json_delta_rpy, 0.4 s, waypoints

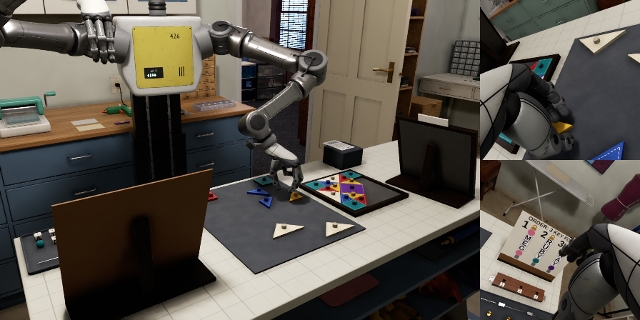R 531 -239 1318, 0 0 -100, 100 0 0, 104, tips 9 -10 133, 25 112 135, 7 113 135, -11 113 131. L 577 271 882, 1 0 -100, -59 -81 0, 24, tips 15 -31 134, 26 -70 136, 7 -71 135, -11 -43 71. Base. Camera 1603 -327 1423, -86 37 -35, 39 92 0

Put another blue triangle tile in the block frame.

{"right": {"position": {"x": 0.1, "y": -0.8, "z": -0.4}, "rotation": {"roll": 0.0, "pitch": -0.1, "yaw": 0.0}}, "left": {"position": {"x": -21.5, "y": -54.5, "z": -14.5}, "rotation": {"roll": 0.1, "pitch": 0.1, "yaw": 1.0}, "thumb": {"thumb_x": 0.1, "thumb_y": 0.2, "thumb_z": 0.1}, "index": {"index_x": 0.0, "index_y": -0.3, "index_z": 0.0}, "middle": {"middle_x": 0.0, "middle_y": -0.4, "middle_z": 0.7}, "ring": {"ring_x": 0.0, "ring_y": -0.2, "ring_z": -0.3}}}
